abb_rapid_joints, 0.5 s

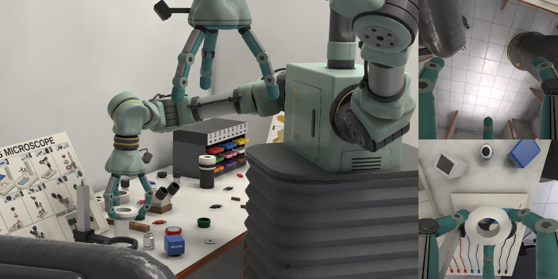R joints 73 34 -71 104 -146 122 98, 501 -145 138, 6 4 -100, -27 96 3, 68, tips 0 -42 146, 37 21 146, -35 21 146. L joints 151 50 -127 76 -119 148 -131, 426 420 505, -1 0 -100, 0 -100 0, 142, tips 0 82 147, 71 -41 147, -71 -41 147. Torso joints 334. Base. Camera 692 1380 638, -25 -95 -21, -97 25 2
T_ROB_R: MoveAbsJ [72.7,33.6,-70.8,104.1,-146.4,122.5,98.3], vmax, fine, tool0;
T_ROB_R: g_MoveTo 67.5;
T_ROB_R: Set_thumb [0.0,-42.1,146.3];
T_ROB_R: Set_index [36.8,20.9,146.3];
T_ROB_R: Set_middle [-35.2,20.9,146.1];
T_ROB_L: MoveAbsJ [151.3,49.7,-126.7,75.7,-118.8,148.5,-130.7], vmax, fine, tool0;
T_ROB_L: g_MoveTo 142.1;
T_ROB_L: Set_thumb [0.0,82.0,146.6];
T_ROB_L: Set_index [71.1,-41.1,146.5];
T_ROB_L: Set_middle [-71.1,-41.0,146.5];
Set_torso [334.1];
Set_base [0.0,0.0,0.0];

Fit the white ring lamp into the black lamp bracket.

T_ROB_R: MoveAbsJ [74.7,24.2,-76.1,96.6,-144.8,116.7,104.4], vmax, fine, tool0;
T_ROB_R: g_MoveTo 53.0;
T_ROB_R: Set_thumb [0.0,-29.7,143.5];
T_ROB_R: Set_index [19.5,9.4,141.4];
T_ROB_R: Set_middle [-18.8,11.4,141.5];
T_ROB_L: MoveAbsJ [151.3,49.8,-126.5,75.9,-118.8,148.4,-130.5], vmax, fine, tool0;
Set_torso [334.9];
Set_base [0.0,0.1,0.0];
